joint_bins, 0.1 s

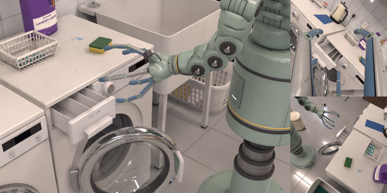R joints -40 17 -8 35 -105 20 -62, 550 37 982, 82 -45 -36, -54 -81 -23, 165, tips 0 -89 192, 84 -27 192, 52 72 192, -52 72 192, -84 -27 192. Torso joints 173. Camera 574 1117 1618, -9 -82 -56, -100 10 1

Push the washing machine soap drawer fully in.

134 129 125 126 123 124 129 209 128 129 128 125 129 128 126 125 128 130 125 128 131 129 128 128
